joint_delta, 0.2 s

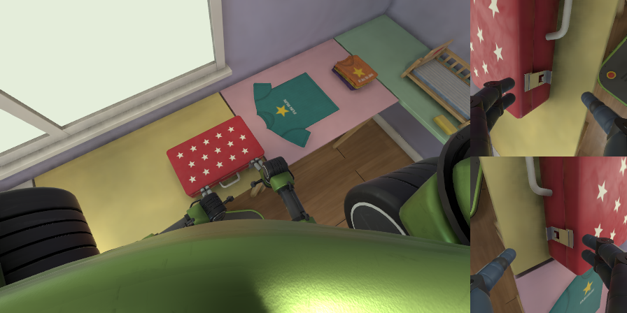R joints -14 -25 108 -1 -88 -10, 348 -140 103, 52 24 -82, 75 34 57, 89, tips 0 -54 145, 12 53 147, -12 52 147. L joints -60 -29 110 4 -81 84, 241 92 103, 54 24 -81, -74 -33 -59, 90, tips 0 54 146, 12 -53 147, -12 -53 147. Torso joints 761. Base. Head -6 69. Camera 86 -5 1001, 36 -4 -93, -10 -100 0

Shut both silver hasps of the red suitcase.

R495495526498473505501t500500500i500501500m500500500 L507495528511474493501t500500500i500499500m500499500 B500500500 E501500
